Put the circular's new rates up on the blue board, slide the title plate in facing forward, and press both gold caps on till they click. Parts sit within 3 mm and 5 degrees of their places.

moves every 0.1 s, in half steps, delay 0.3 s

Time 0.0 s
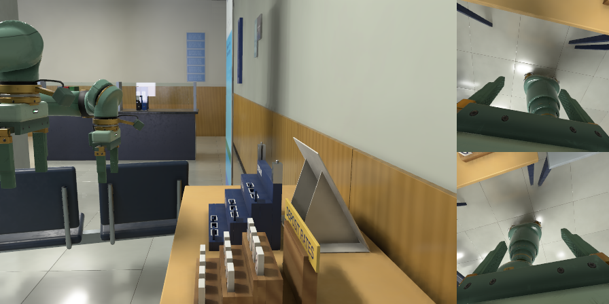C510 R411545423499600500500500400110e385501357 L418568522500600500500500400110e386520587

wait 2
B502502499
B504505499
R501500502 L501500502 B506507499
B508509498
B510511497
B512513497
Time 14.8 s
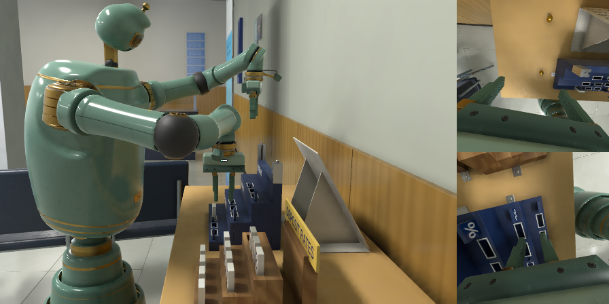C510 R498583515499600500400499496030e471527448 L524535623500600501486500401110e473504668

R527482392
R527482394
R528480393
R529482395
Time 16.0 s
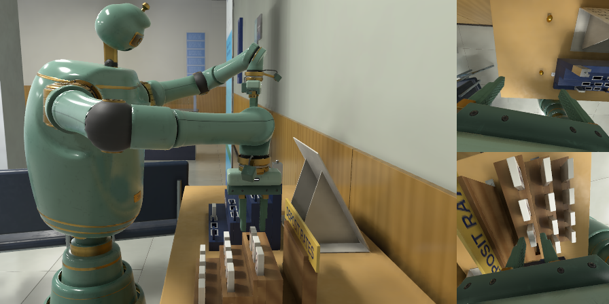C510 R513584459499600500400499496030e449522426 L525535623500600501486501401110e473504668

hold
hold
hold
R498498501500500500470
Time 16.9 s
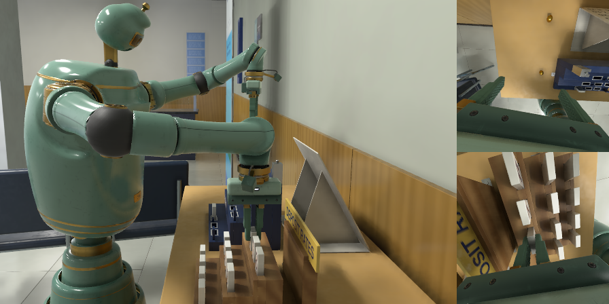C510 R513587459499600499400499496011e449523426 L524535623500600501486501401110e473504668

R493460513
R483460544
R477470570
R472492586
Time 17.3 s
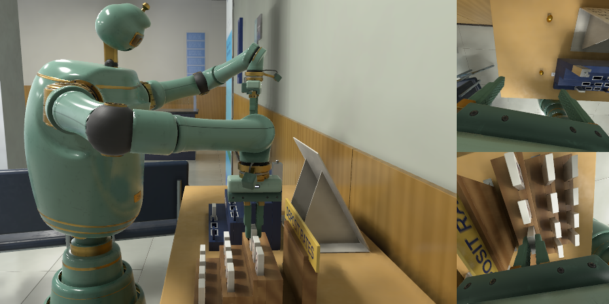C510 R513583459499600499400499496011e449521426 L524535623500600501486501401110e473504668

R470506596
R469512597
R469512597
R469512597
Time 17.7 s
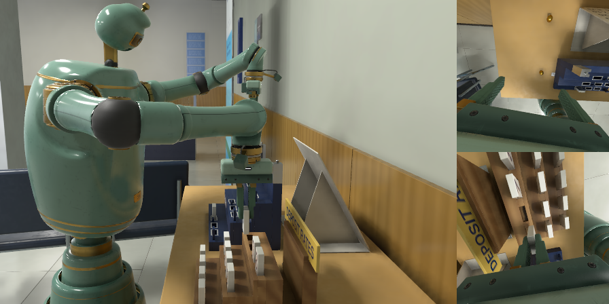C510 R508579475499600499400499496011e454521429 L524535623500600501486501401110e473504668

R469512597
R467512598
R468510595e541526555
R468510595
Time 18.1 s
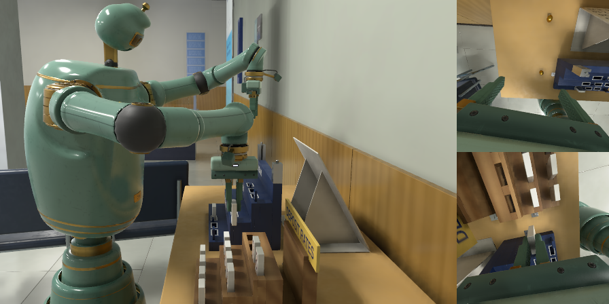C510 R501582496499600499400499496011e463524438 L524535623500600501486501401110e473504668

R468514595
R469518594
R473530581
R483544553
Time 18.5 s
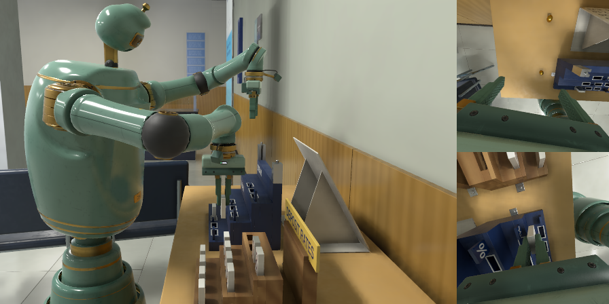C510 R495584517499600499400499496011e473529452 L524535623500600501486501401110e473504668

R490548528
R497536511
R498520501
hold
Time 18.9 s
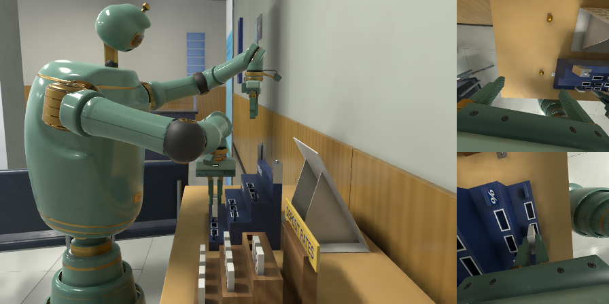C510 R490592532499600499400499496011e476535462 L524535623500600501486501401110e473504668

R499502498
hold
hold
hold
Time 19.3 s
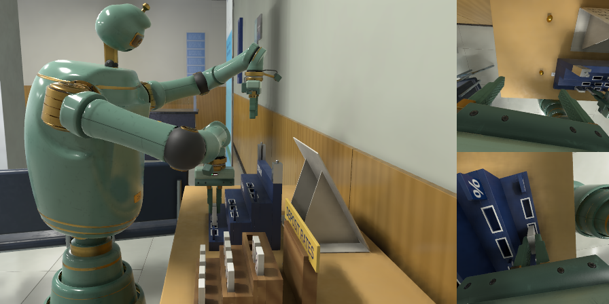C510 R490596533500600499400500496011e476537463 L524535623500600501486501401110e473504668

R498502501
R498506501
R498508501502500499500
R498508501
R500510500
R500510500
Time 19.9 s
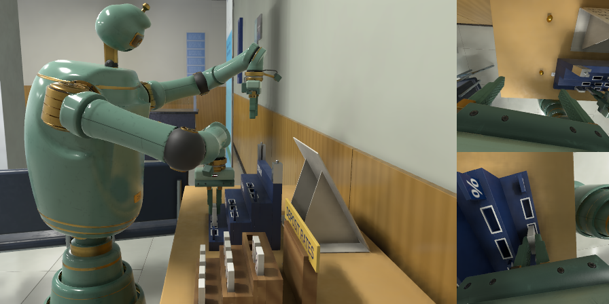C510 R490597533499600499400499496011e476538463 L524535623500600501486501401110e473504668

R500510500
R500510500
R500508500
hold
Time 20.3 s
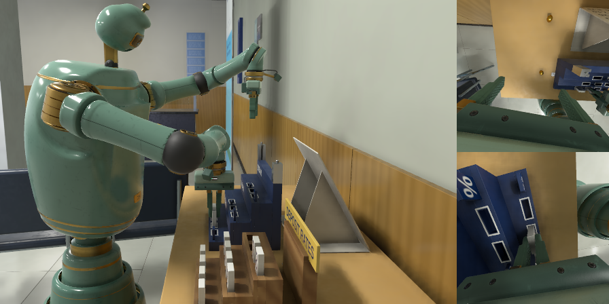C510 R490600533500600500400500496011e475539463 L524535623500600501486501401110e473504668

hold
hold
R500500500500500500519
hold
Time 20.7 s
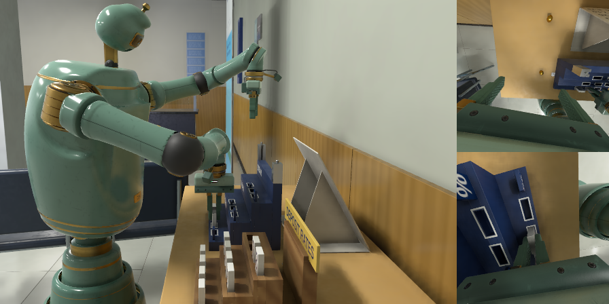C510 R490601533500600500400500496011e475540463 L524535623500600501486501401110e473504668

hold
hold
R497488499
R497470499
R500452488e500478487
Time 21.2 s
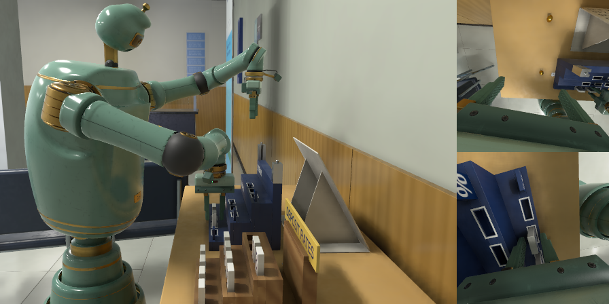C510 R490601533500600500400500496030e475540463 L524535623500600501486501401110e473504668

R505438463
R508442434
R509464413
R513484402
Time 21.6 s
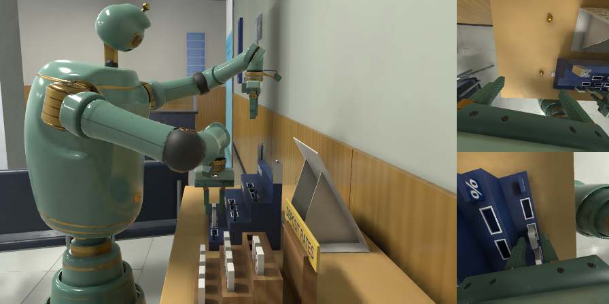C510 R490594531500600500400500496030e475534459 L525535623500600501486500401110e473504668

R513490395
R513490395
R512488396
R512488398
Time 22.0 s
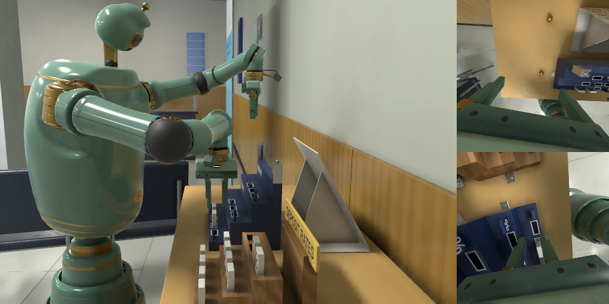C510 R493587512500600500400500496030e466528442 L524535623499600501486500401110e473504668

R514490397
R514490397
R512490398
R512494398499502498500
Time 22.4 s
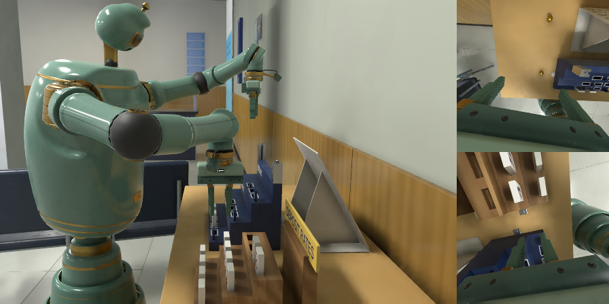C510 R495584489499600501400499496030e452524428 L524535623500600501486500401110e473504668

R513506402
R510526422
R506550456498500501500
R503556485
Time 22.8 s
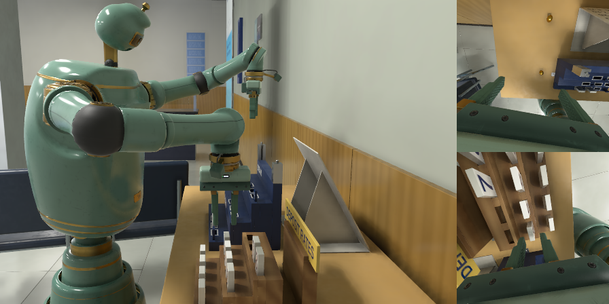C510 R498583467500600501400500497030e440521421 L524535623500600501486500401110e473504668

R501542497
R498522501
R498508501
hold
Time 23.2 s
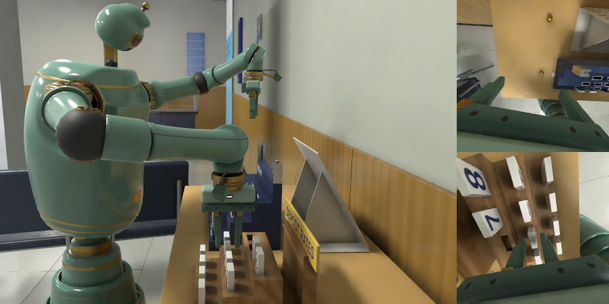C510 R499593458499600500400499496030e439525420 L525535623500600501486501401110e473504668

hold
R499500503
hold
hold
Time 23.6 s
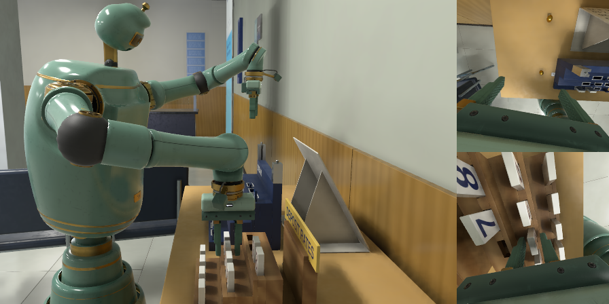C510 R499595458500600500400500496030e439526420 L524535623500600501486501401110e473504668

hold
R499498498500500500470
hold
hold
hold
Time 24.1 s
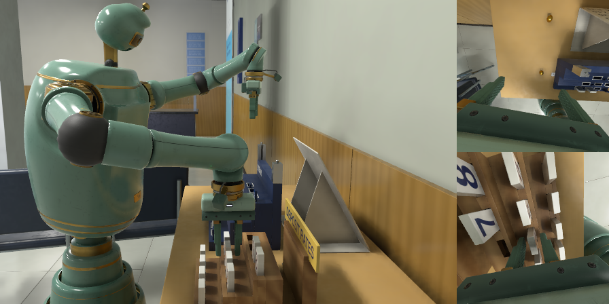C510 R499595458500600500400500496025e439526420 L524535623500600501486501401110e473504668

R498490501
R498472501
R498448505
R497422515
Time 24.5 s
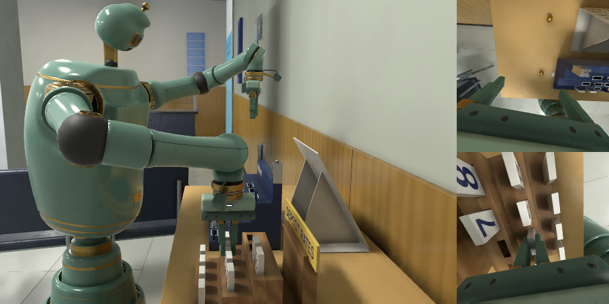C510 R499594458500600500400500496011e439525420 L524535623500600501486501401110e473504668

R493414533
R489426559
R485448581
R484468595
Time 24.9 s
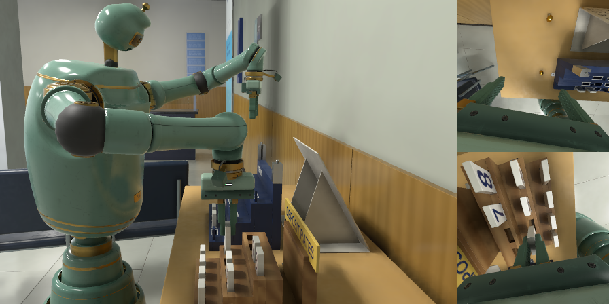C510 R499580462500600500400500497011e440520420 L524535623500600501486501401110e473504668

R485482602
R485488602
R482492601
R482500601
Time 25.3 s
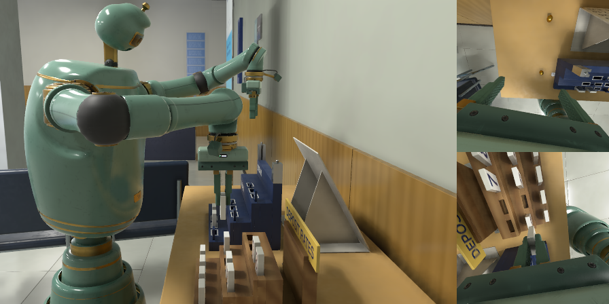C510 R496572481500600499400500497011e450517426 L524535623500600501486501401110e473504668

R484514600e560524561
R485532594e553536564
R487552580
R490572560
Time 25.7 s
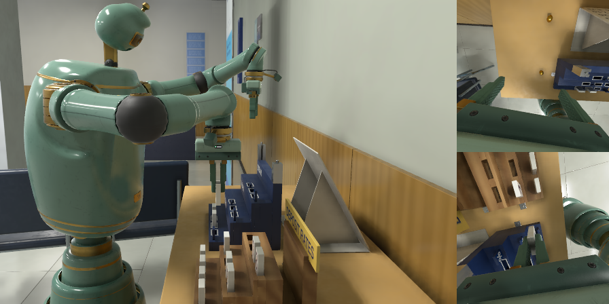C510 R493572503500600499400500497011e463520438 L524535623500600501486501401110e473504668

R492582541
R498580522
R499564507
R500540500
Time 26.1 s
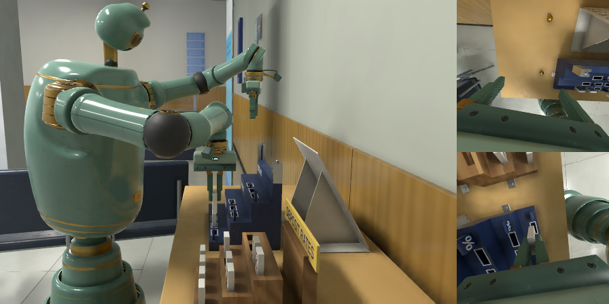C510 R491586518499600499400499497011e470530449 L524535623500600501486501401110e473504668

R499520498
R499510498
hold
hold
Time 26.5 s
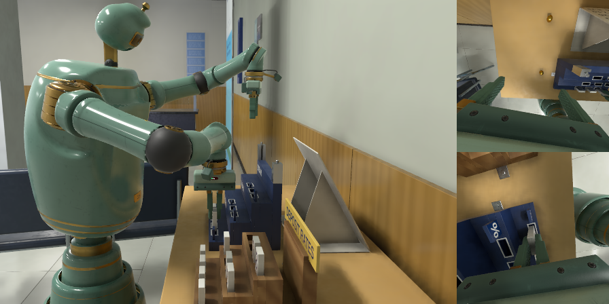C510 R491596519500600500400500496011e470535450 L524535623500600501486501401110e473504668

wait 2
R500500500
R499502503501500502500
R497504504
R498506501
R500508500
